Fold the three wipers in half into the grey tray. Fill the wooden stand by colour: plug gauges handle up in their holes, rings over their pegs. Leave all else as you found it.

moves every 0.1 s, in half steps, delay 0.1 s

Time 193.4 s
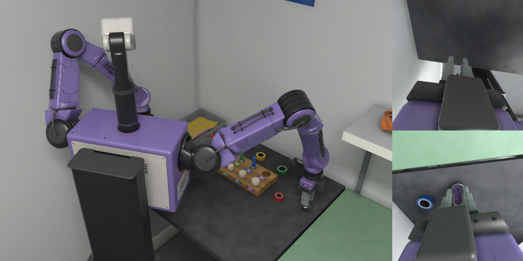C535 R601783529500600500436500423018e569658497 L444753587500600500571500430020e393635566

R500498500500500500492
hold
R500500500500500500493
hold
hold
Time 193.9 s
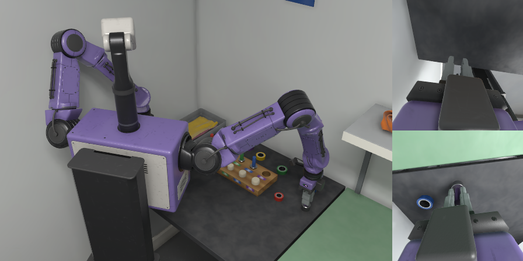C535 R601783529500600500436500423015e569658497 L444753587500600500571500430020e393635566

R500488500
R500474500
R499454501
R495442506e473460494
R485440516501496499500
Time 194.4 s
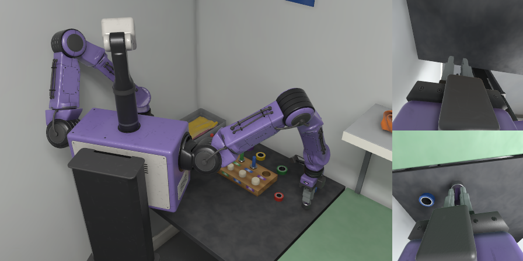C535 R601777530500600500436500423015e566654495 L444753587500600500571500430020e393635566

R476446532501494499500
R461462551500490500500
R453478566500488500500
R445488574500486500500
